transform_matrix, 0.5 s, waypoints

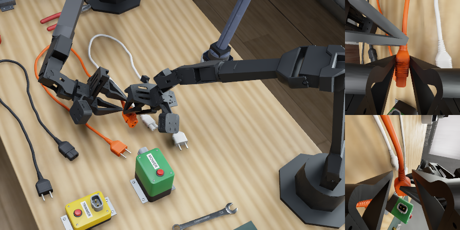R 348 -3 73, -71 52 -48, -50 11 86, 32. L 347 29 72, 44 -39 -81, -82 18 -54, 19. Camera 805 623 1039, -44 -43 -79, -77 63 10
right matrix: -0.500 -0.500 -0.707 0.348 -0.847 0.113 0.519 -0.003 -0.180 0.859 -0.480 0.073; gripper: 0.032
left matrix: -0.358 -0.822 0.443 0.347 -0.902 0.182 -0.392 0.029 0.241 -0.539 -0.807 0.072; gripper: 0.019

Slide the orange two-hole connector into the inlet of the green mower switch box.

right matrix: -0.498 -0.508 -0.703 0.377 -0.849 0.117 0.516 -0.039 -0.180 0.854 -0.489 0.093; gripper: 0.040
left matrix: -0.328 -0.871 0.364 0.355 -0.913 0.195 -0.358 0.043 0.241 -0.450 -0.860 0.072; gripper: 0.015
